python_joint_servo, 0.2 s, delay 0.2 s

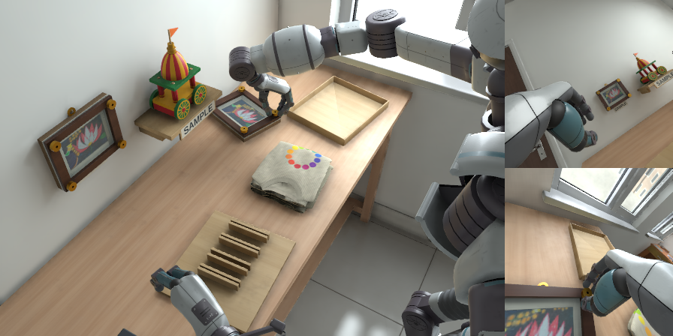R joints 96 34 -93 64 74 -110 166, 772 -358 55, 0 -1 -100, -71 -70 0, 18, tips 22 39 154, 33 80 155, 8 76 154. L joints 123 113 -130 129 -81 -20 150, 534 472 247, 75 -15 -64, -63 13 -77, 24, tips 21 -35 153, 30 -80 155, 6 -80 155. Torso joints 489. Base. Camera 115 820 1112, 38 -60 -71, -85 -53 -1
right.servo_j([1.680, 0.592, -1.621, 1.113, 1.299, -1.923, 2.903])
right.gripper.move(0.018)
right.move_thumb(0.022, 0.039, 0.154)
right.move_index(0.033, 0.080, 0.155)
right.move_middle(0.008, 0.076, 0.154)
left.servo_j([2.140, 1.966, -2.262, 2.251, -1.416, -0.341, 2.622])
left.gripper.move(0.024)
left.move_thumb(0.021, -0.035, 0.153)
left.move_index(0.030, -0.080, 0.155)
left.move_middle(0.006, -0.080, 0.155)
torso.move(0.489)
base.move(0.000, 0.000, 0.000)

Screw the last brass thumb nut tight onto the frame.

right.servo_j([1.689, 0.610, -1.641, 1.169, 1.254, -1.903, 2.830])
right.gripper.move(0.031)
right.move_thumb(0.022, 0.031, 0.153)
right.move_index(0.033, 0.087, 0.155)
right.move_middle(0.008, 0.085, 0.154)
